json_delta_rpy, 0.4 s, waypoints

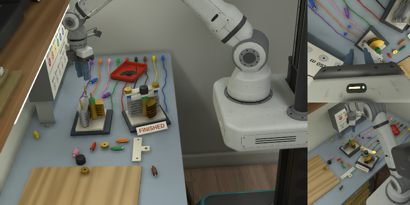R 648 -163 168, 0 0 -100, -69 73 0, 30. Base. Camera 374 1312 924, 1 -85 -52, -100 3 -6

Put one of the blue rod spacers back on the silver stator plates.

{"arm": {"position": {"x": 18.9, "y": -52.3, "z": -63.7}, "rotation": {"roll": 0.0, "pitch": 0.3, "yaw": -29.0}}}
